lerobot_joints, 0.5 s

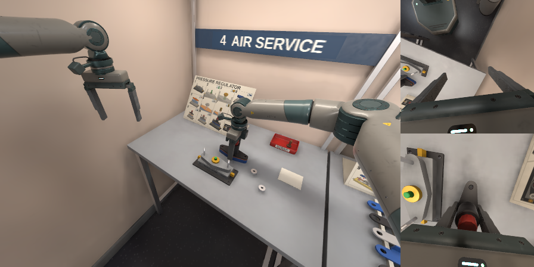R joints 95 23 -107 81 -83 76 -2, 690 -123 867, 0 0 -100, 85 -53 0, 58. L joints 130 46 -122 93 117 -88 38, 611 344 1112, 0 0 -100, 0 100 0, 128. Torso joints 664. Base. Camera 143 7 1403, 79 5 -60, 7 -100 0
{"right_j1.pos": 94.9, "right_j2.pos": 23.1, "right_j3.pos": -106.7, "right_j4.pos": 81.0, "right_j5.pos": -83.4, "right_j6.pos": 76.0, "right_j7.pos": -1.7, "right_grip.pos": 45, "left_j1.pos": 130.4, "left_j2.pos": 46.1, "left_j3.pos": -122.4, "left_j4.pos": 92.8, "left_j5.pos": 116.6, "left_j6.pos": -87.8, "left_j7.pos": 38.3, "left_grip.pos": 100, "t1.pos": 663.6, "forward.pos": 0.0, "left.pos": 0.0, "turn_left.pos": 0.0}

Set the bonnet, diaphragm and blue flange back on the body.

{"right_j1.pos": 97.3, "right_j2.pos": 23.3, "right_j3.pos": -106.4, "right_j4.pos": 81.5, "right_j5.pos": -81.6, "right_j6.pos": 77.6, "right_j7.pos": -1.6, "right_grip.pos": 37, "left_j1.pos": 130.5, "left_j2.pos": 46.2, "left_j3.pos": -122.4, "left_j4.pos": 93.0, "left_j5.pos": 116.6, "left_j6.pos": -87.9, "left_j7.pos": 38.4, "left_grip.pos": 100, "t1.pos": 663.5, "forward.pos": 0.0, "left.pos": 0.0, "turn_left.pos": 0.0}
